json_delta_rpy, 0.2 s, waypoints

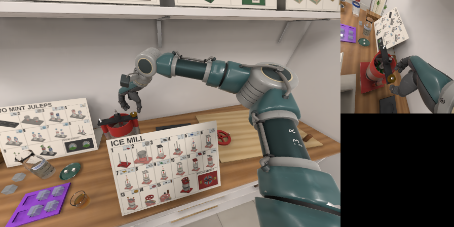R 570 36 289, 1 0 -100, 61 79 0, 46, tips 15 16 124, 24 77 125, 6 77 125, -10 41 66, -21 39 60. Base. Head -14 37. Camera 138 -24 571, 77 -20 -61, -25 -97 0

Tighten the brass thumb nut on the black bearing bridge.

{"arm": {"position": {"x": -0.5, "y": 0.3, "z": -0.4}, "rotation": {"roll": 0.1, "pitch": 0.0, "yaw": 10.0}, "thumb": {"thumb_x": -0.1, "thumb_y": 0.2, "thumb_z": 0.0}, "index": {"index_x": 0.1, "index_y": 0.0, "index_z": 0.0}, "middle": {"middle_x": 0.1, "middle_y": 0.3, "middle_z": -0.1}, "ring": {"ring_x": 0.0, "ring_y": 0.0, "ring_z": -0.3}, "little": {"little_x": 0.2, "little_y": 0.0, "little_z": 0.0}}}
